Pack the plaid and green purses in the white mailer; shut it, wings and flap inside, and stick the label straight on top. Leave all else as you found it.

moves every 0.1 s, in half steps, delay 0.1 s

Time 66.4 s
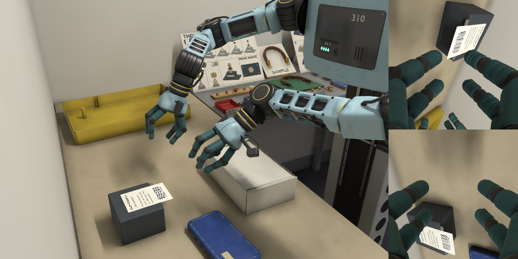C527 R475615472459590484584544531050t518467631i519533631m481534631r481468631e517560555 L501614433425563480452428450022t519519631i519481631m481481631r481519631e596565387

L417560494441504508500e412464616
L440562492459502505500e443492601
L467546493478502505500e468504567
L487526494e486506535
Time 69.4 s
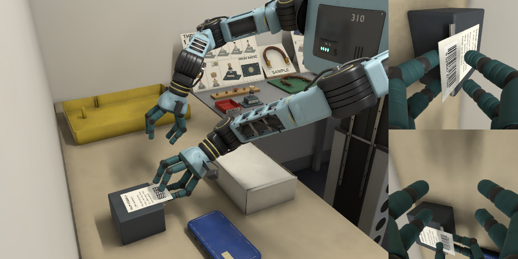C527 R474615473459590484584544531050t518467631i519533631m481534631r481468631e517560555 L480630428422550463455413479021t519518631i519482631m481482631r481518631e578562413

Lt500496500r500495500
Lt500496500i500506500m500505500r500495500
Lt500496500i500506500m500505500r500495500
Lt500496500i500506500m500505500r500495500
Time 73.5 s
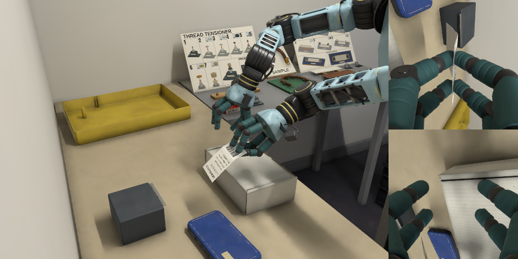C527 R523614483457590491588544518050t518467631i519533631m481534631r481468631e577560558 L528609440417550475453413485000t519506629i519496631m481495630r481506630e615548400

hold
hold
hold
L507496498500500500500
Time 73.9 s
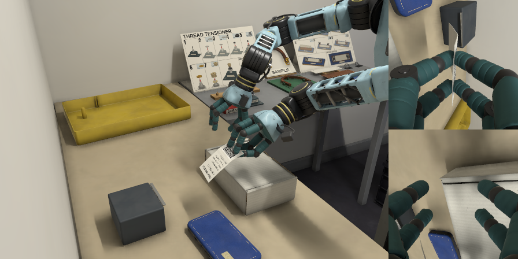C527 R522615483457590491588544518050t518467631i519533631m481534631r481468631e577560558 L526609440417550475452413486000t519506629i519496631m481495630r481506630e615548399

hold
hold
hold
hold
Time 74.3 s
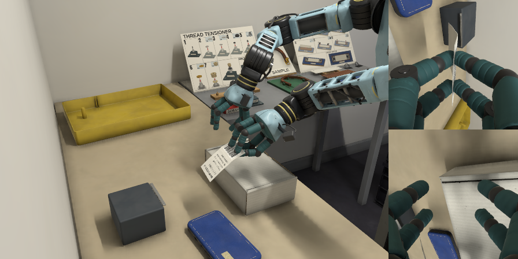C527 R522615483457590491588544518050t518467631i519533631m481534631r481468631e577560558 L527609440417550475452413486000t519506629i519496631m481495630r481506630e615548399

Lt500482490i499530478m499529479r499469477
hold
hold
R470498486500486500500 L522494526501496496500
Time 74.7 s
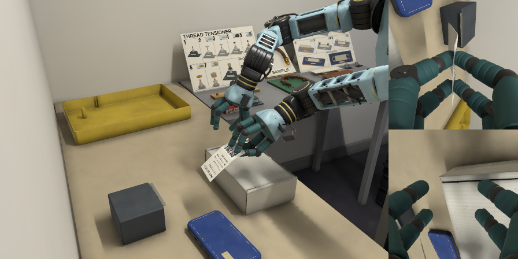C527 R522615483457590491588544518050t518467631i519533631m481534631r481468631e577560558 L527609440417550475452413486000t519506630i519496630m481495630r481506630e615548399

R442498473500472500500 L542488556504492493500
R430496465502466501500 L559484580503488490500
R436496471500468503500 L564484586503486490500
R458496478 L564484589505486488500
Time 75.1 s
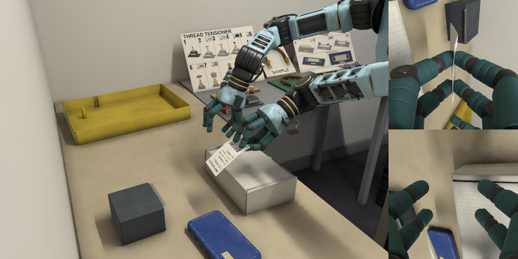C527 R515615480459590486586543528050t518467631i519533631m481534631r481468631e575560554 L531608447419553473450415483000t519506630i519496630m481495630r481506630e614548403

L563482583503486490500
L548486561502490491500
L529492534
hold
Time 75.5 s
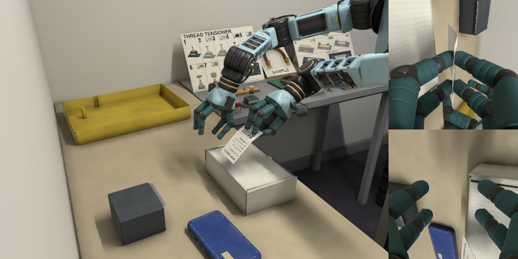C527 R510615478460590483583544535050t518467631i519533631m481534631r481468631e574560551 L542605461425558468446419477000t519506630i519496630m481495630r481505630e612548412

hold
hold
hold
R514504470500498500500 L504526501502498501500
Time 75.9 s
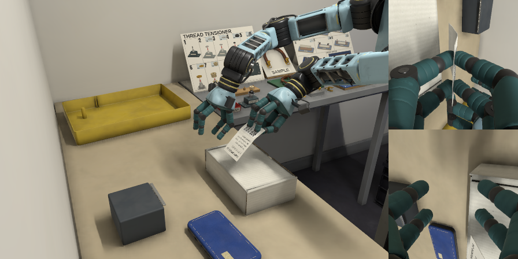C527 R510615477459590483583544535050t518467631i519533631m481534631r481468631e574560551 L542605462426559468446419477000t519506630i519496630m481495630r481505630e612548413

R527510439 L507552504
R539514412 L513566506
R542516402 L521564507
R543516401 L526558509500500500500
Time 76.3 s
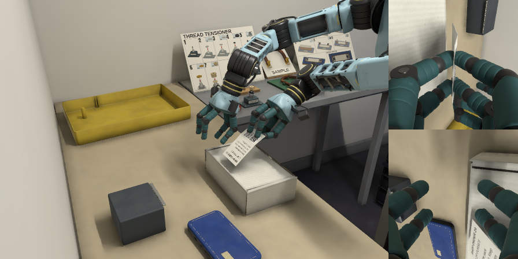C527 R513617468460590482582544536050t518467631i519533631m481534631r481468631e572562543 L543613462426559467446419476000t519506630i519496630m481495630r481505630e613553415

R542518405 L528554510e505524519
R534528427 L524544509
R525538451500498500500 L518532507
R513534475 L510520503
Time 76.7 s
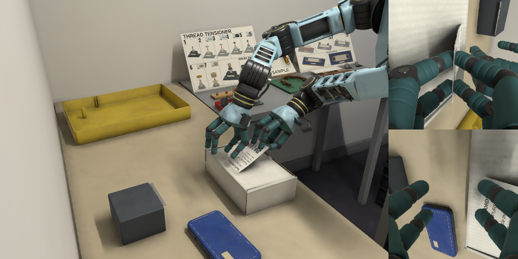C527 R519620454460590483582544536050t518467631i519533631m481534631r481468631e572565533 L547621464426559467446419476000t519506630i519496630m481495630r481505630e614557418

Lt501483490i499530478m499529479r499469476
Li499530478m499529479r499469476
R504500498 Li499530478m499529479r499469477
L504498498i499530478m499529479r499469477
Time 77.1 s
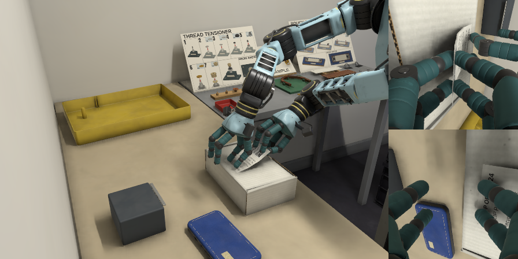C527 R520624452460590482582544536050t518467631i519533631m481534631r481468631e572566532 L547623464426559467446419476000t519507630i519497630m481495630r481505630e614558418

Li499529478m499529479r499469477
R501502498 Li499529479m499529479r499469477
R501510498
R503514500 L501500498
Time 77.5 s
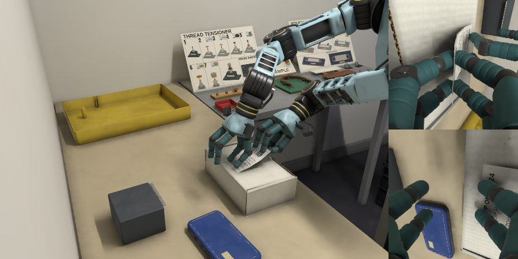C527 R520624452460590482582544537050t518467631i519533631m481533631r481468631e572566532 L547623464426559467446419476000t519507630i519497630m481495630r481505630e614558418

R507514501 L500500497
R510512503
R516510506 L500502497
R519508508i500503501m500504501
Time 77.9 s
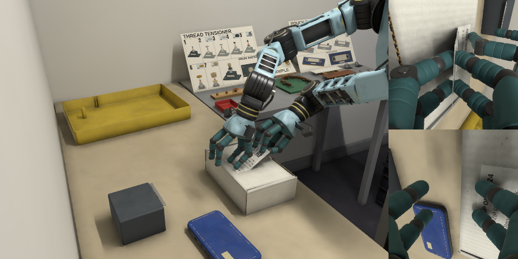C527 R520626452460590482582544537046t518467631i519530630m481529630r481468631e572567532 L547624464426559467446419476000t519507629i519497630m481495630r481506630e614558418

R522508508i500505501m500506502 L500502497
R519506508i500507501m500508502
Ri500508502m500509502
Ri500509501m500510501
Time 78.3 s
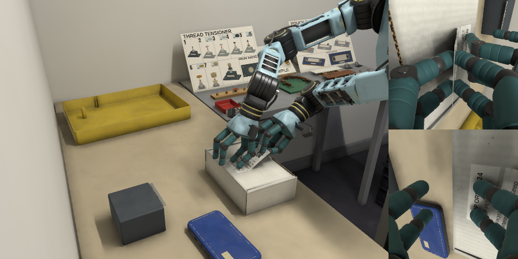C527 R523626454460590482582544537046t518467631i519529631m481528631r481468631e573567534 L547624464426559468446419476000t519507629i519497630m481496630r481506630e614558418

Ri500509501m500511501
Ri500510501m500512501
Ri500511501m500513501
Ri500511501m500513501 Lt500487494i499523486m499523486r499475484
Ri500512501m500514501 Lt500495498i500508496m500508496r500491496
Lt500501500i500499500m500499500r500501500
Ri500512501m500514501 Lt500503500i500497500m500497500r500503500
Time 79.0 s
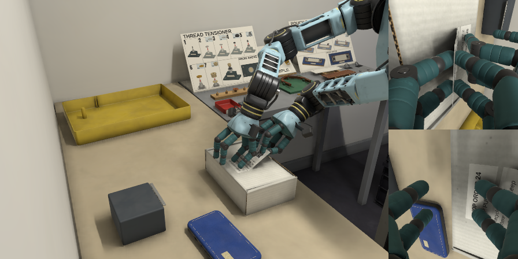C527 R523626454460590482582544537047t518467631i519530631m481530631r481468631e573567534 L547624464426559468446419476000t519507630i519496630m481495630r481506630e614558418

Lt500505500i500495500m500495500r500505500
Ri500512500m500515500 Lt500512501i500485500m500487500r500512500
R504510501i500512500 Lt500509501i500483500m500487500
Ri500512500 Li500484500m500491501
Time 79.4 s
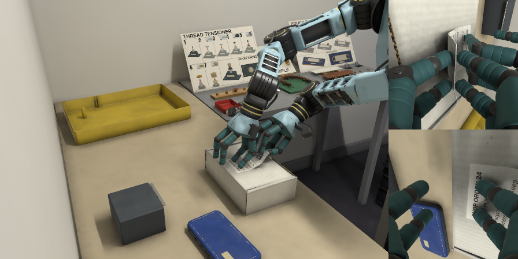C527 R523625454460590482582544537049t518467631i519532631m481531631r481468631e573567534 L547624464426559467446419476007t519513630i519490631m481489630r481512631e614558418

Li500489499r500503500
Ri500512501m500514501
Li500497500m500501500
L503500500500506500500
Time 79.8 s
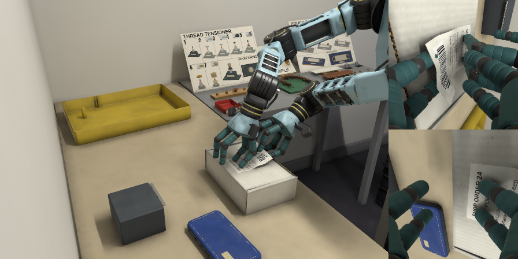C527 R523625454460590482582544537051t518467631i519534631m481534631r481468631e573567534 L547624464426559467446419476028t519519631i519475630m481480631r481519631e614558418

Ri500510501 L504500498500514500500i500501501m500501500
Ri500509501 L506500499500520500500i500503501
L507498498501522498500i500504501
L507498498500522500500t499500500i500504501
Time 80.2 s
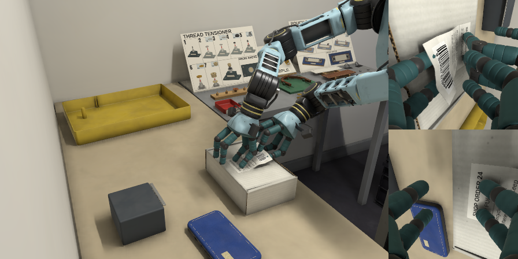C527 R523625454460590482582544537051t518467631i519535631m481535631r481468631e573567534 L547624464424559472445419479028t519519631i519475631m481481631r481519631e614557416

Ri500508501m500511501 L506500499500522500500i500504500
Rm500510501 L507500501i500503500
L512500502500510500500i500503500
Ri500508501 L513500503
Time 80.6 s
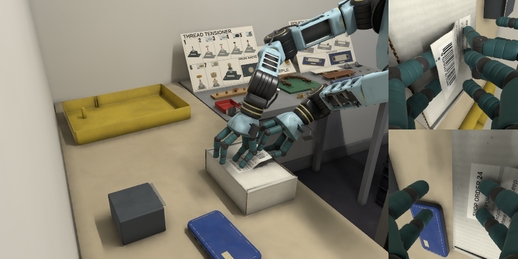C527 R523625454460590482582543537051t518467631i519534631m481534631r481468631e573567534 L548624464421559481443419486023t518519631i519480631m481481631r481519631e614555411

Ri500507501 L515500504
Rm500509501 L519498508
Rm500509501 L525496510i500501499
Rm500508500 L531494513
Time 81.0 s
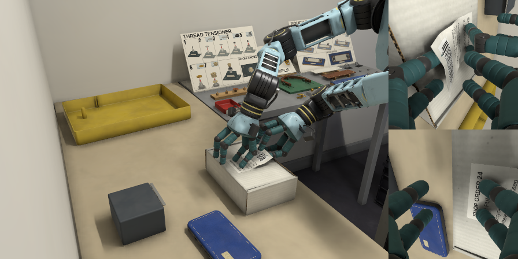C527 R524625454461590482582543537052t518467631i519535631m481535631r481468631e573567534 L549624465421558482443419487021t518519631i519482632m481481631r481519631e614555411

Ri500505500 L532494511
Rm500505500 L526496509
Ri500502500m500503500 Li500499498
Ri500500501m500501501
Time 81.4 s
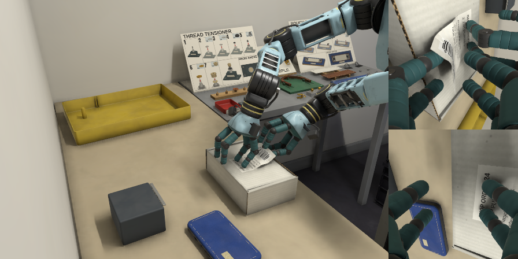C527 R524625454461591482583542537055t518467631i519538631m481539631r481468631e573567534 L553624466420558483443419487021t518519631i519482632m481481631r481519631e614555411

Ri500500501m500500501 Li500499499
Ri500499501m500500501 L498500499i500499500
Rm500499501 Li500499501
Ri500499501m500499501
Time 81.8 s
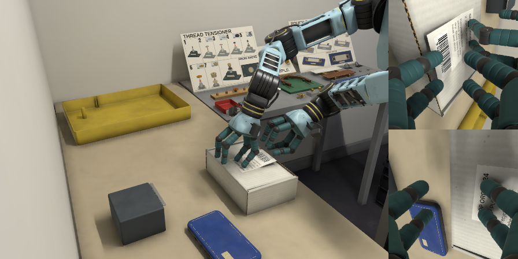C527 R524625454461590482583543537052t518467631i519536631m481537631r481468631e573567534 L554623467421558482443419487021t518519631i519482630m481481631r481519631e614555411

Rm500498501
Rm500498501 L496502499
Ri500499500m500498501
hold
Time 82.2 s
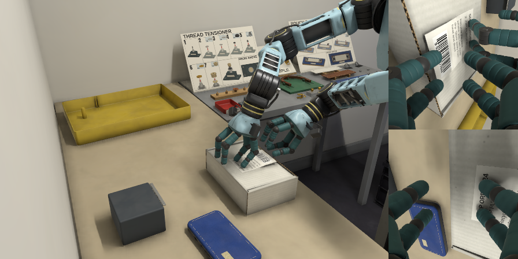C527 R524625454461591483583543537051t518467631i519534631m481535631r481468631e573567534 L554623467421559482443419487022t518519631i519480631m481481631r481519631e614555411

Ri500499500m500499501
hold
hold
R496510499 L543488492500498500500
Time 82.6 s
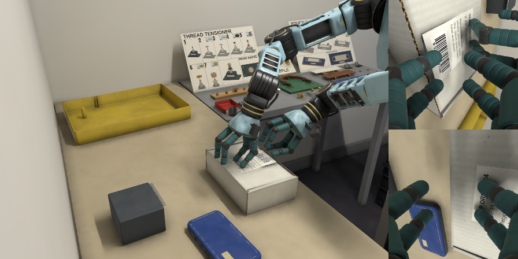C527 R524625454461590482583543537050t518467631i519533631m481533631r481468631e573567534 L554623467421559482443419487023t518519631i519480631m481481631r481519631e614555411

R493510496500502503500 L583478481500496500500
R492510494m500501501 L608468454500488500500e503474453
R492510494m500502500 L607468427500480500500e501458454
R492510494 L597468404500474500500e501442454
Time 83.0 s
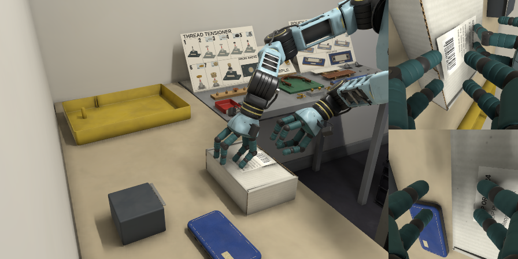C527 R524625453461590483583543536049t518467631i519533631m481532631r481468631e573567533 L564621465421559481443419486023t518519631i519480631m481481631r481519631e614554407

R492510494 L584472395498470499500e503440459
Ri500501501 L558480421498476499500e503458474
Ri500502501m500503501 L531488453
hold
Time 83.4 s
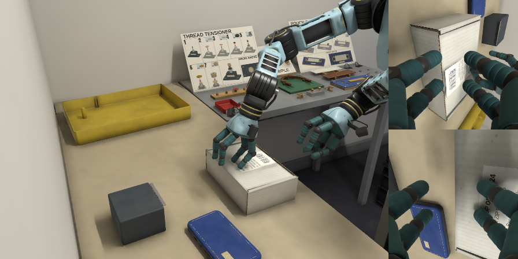C527 R523625453461590483583543536049t518467631i519532631m481532631r481468631e573567532 L578616449425559470446419477023t518519631i519480631m481481631r481519631e615544400

L504498493
hold
hold
R518510507i500503501
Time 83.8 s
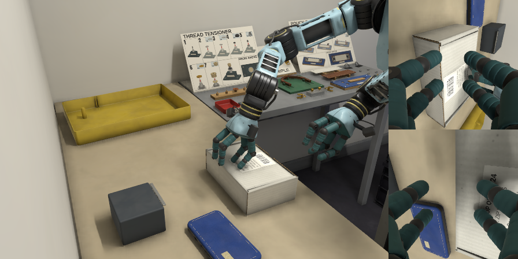C527 R523625453461590483583543536049t518467631i519532631m481532631r481468631e572567532 L579615448426559468446419477023t518519631i519480631m481481631r481519631e615544399

R534512515m500503501
R550512521m500505501
R559510526i500507501
R561508527i500509501m500510501
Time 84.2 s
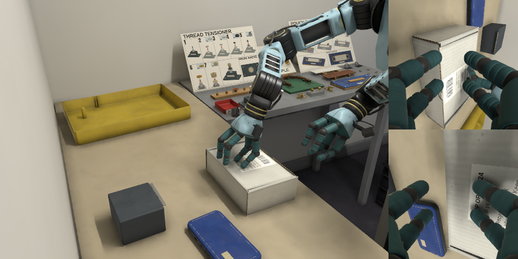C527 R527626454460590483582544536044t518467631i519528631m481528631r481468631e573567535 L579616447426559468446419477023t518519631i519480631m481481631r481519631e615544400

R561510527i500510501m500511501
R559510526i500511501m500511501
R559510526m500512501e507500532
R559510526i500512500m500512500
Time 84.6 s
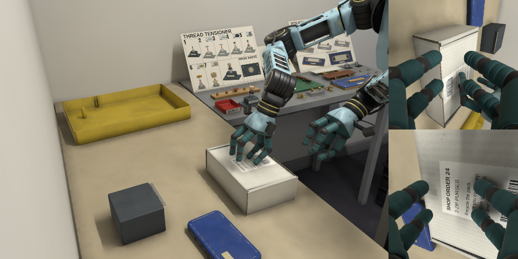C527 R536626458459590482582544536046t518467631i519529631m481529631r481468631e574568542 L579615447426559468446419477023t518519631i519480631m481481631r481519631e615544400

R559510523i500512500m500513500
R545510506i500512500m500513500
R522510482i500512501
R490508468i500512501m500512501
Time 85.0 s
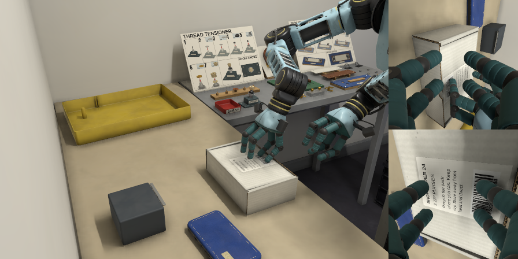C527 R544626461460590483582544536049t518467631i519532630m481532630r481468631e575568545 L579615448426559468446419477023t518519631i519480631m481481631r481519631e615544400

R459508461
R435510459
R422512459
R415514461i500502501m500502501
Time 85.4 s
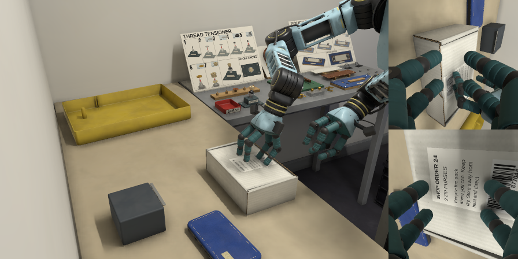C527 R537625455462591483583542537058t518467631i519542631m481542631r481468631e574568538 L580615448426559468446419477023t518519631i519480631m481481631r481519631e615544400

R415514468i500499501m500499501
R423514496i500496502m500496502
R438516524i500494502m500494502
R476516545i500493502m500493502
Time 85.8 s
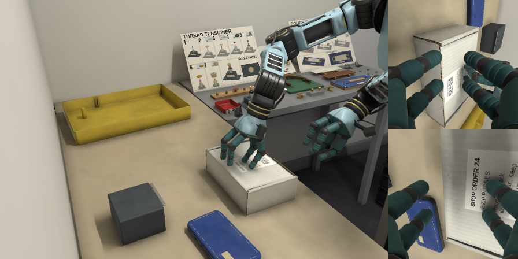C527 R526625452462591483583541537056t518467631i519539631m481539631r481468631e573567533 L579615447426559468446419477023t518519631i519480631m481481631r481519631e615544400

R513516550i500494501m500494501
R547516549i500497500m500497501
R568514546m500501500
R581510541i500505500m500505500
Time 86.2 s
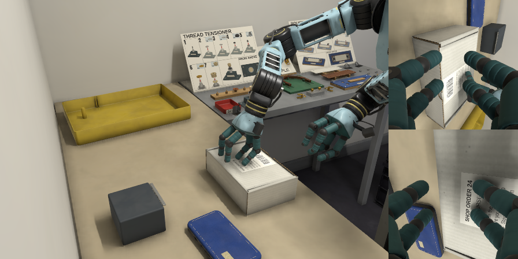C527 R528626458460590483583543536044t518467631i519527631m481527631r481468631e573567539 L579616447426559468446419477023t518519631i519480631m481481631r481519631e615544399

R582506536i500508501m500508501
R575490531i500509501m500510501
R561470530i500510501m500510501e505484538
R532440540i500509500m500509500
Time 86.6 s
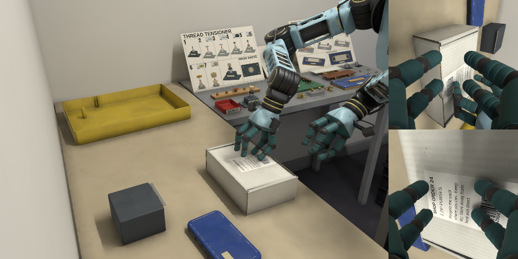C527 R542625465460590483582544536050t518467631i519533632m481533632r481468631e576567549 L579616447426559468446419477023t518519631i519480631m481481631r481519631e615544400

R503414557i500501500m500502500
R477410582i500498500m500498500
R460416602m500497500
R451426615
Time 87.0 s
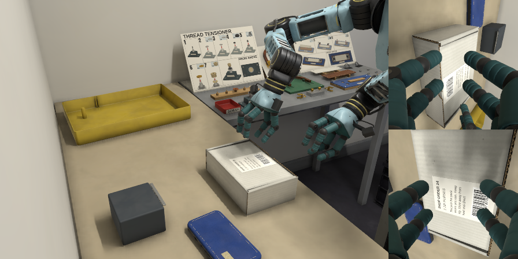C527 R541614474460590482582544536052t518467631i519535632m481535632r481468631e577562557 L579616447426559468446419477023t518519631i519480631m481481631r481519631e615544400

R451432615i500498499m500498499
R464450584
hold
R494488516
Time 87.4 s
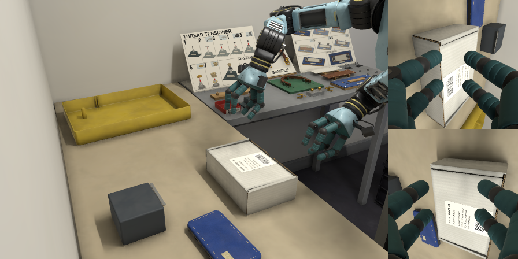C527 R533604491460590482582544536050t518467631i519533631m481533631r481468631e583554570 L579615448426559468446419477023t518519631i519480631m481481631r481519631e615544400

hold
hold
hold
hold
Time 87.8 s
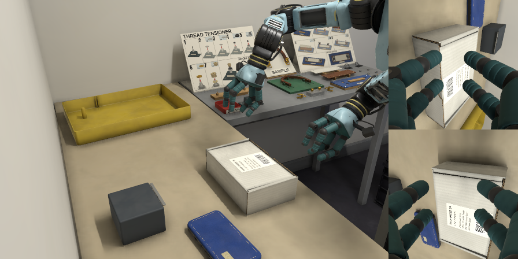C527 R533603492460590483582544536049t518467631i519533631m481533631r481468631e584553572 L579616447426559468446419477023t518519631i519480631m481481631r481519631e615544399

hold
hold
hold
hold
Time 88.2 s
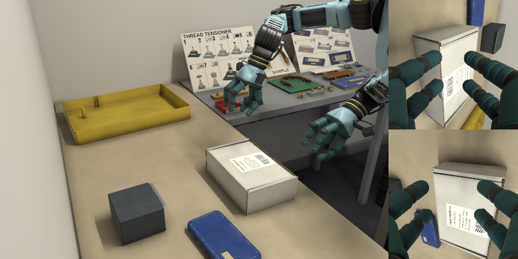C527 R533603492460590483582544536049t518467631i519533631m481533631r481468631e584553572 L579616447426559468446419477023t518519631i519480631m481481631r481519631e615544400

hold
hold
hold
hold
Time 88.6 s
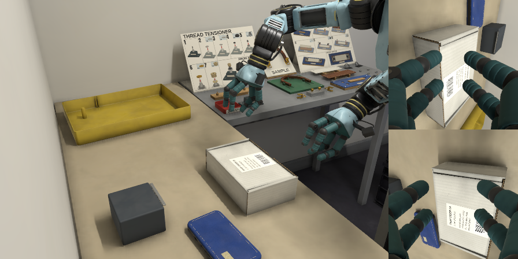C527 R533603492460590483582544536049t518467631i519533631m481533631r481468631e584553572 L579616447426559468446419477023t518519631i519480631m481481631r481519631e615544400

done
